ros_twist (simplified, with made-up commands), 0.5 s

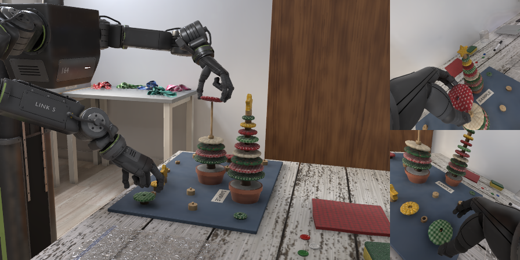R 444 -232 61, -6 33 -94, 98 17 0, 66, tips 13 1 105, 20 79 106, 5 79 105, -9 34 56, -18 33 50. L 552 -4 254, -6 -30 -95, -98 17 1, 58, tips 13 -4 104, 20 -74 105, 5 -75 105, -9 -35 47, -18 -35 43. Base. Camera 843 -1085 409, -29 93 -22, 95 30 1

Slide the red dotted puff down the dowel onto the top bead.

right_twist: {linear: {x: 0.000, y: -0.001, z: 0.000}, angular: {x: 0.00, y: 0.00, z: 0.00}}
right_gripper: {position: 0.065}
right_thumb: {thumb_x: 0.000, thumb_y: 0.000, thumb_z: 0.000}
right_index: {index_x: 0.000, index_y: 0.000, index_z: 0.000}
right_middle: {middle_x: 0.000, middle_y: 0.000, middle_z: 0.000}
right_ring: {ring_x: 0.000, ring_y: 0.000, ring_z: 0.000}
right_little: {little_x: 0.000, little_y: 0.000, little_z: 0.000}
left_twist: {linear: {x: 0.001, y: 0.004, z: -0.006}, angular: {x: 0.32, y: -0.01, z: 0.00}}
left_gripper: {position: 0.043}
left_thumb: {thumb_x: 0.000, thumb_y: 0.000, thumb_z: 0.000}
left_index: {index_x: 0.000, index_y: 0.000, index_z: 0.000}
left_middle: {middle_x: 0.000, middle_y: 0.000, middle_z: 0.000}
left_ring: {ring_x: 0.000, ring_y: 0.000, ring_z: 0.000}
left_little: {little_x: 0.000, little_y: 0.000, little_z: 0.000}
cmd_vel: {linear: {x: 0.000, y: 0.000}, angular: {z: 0.000}}
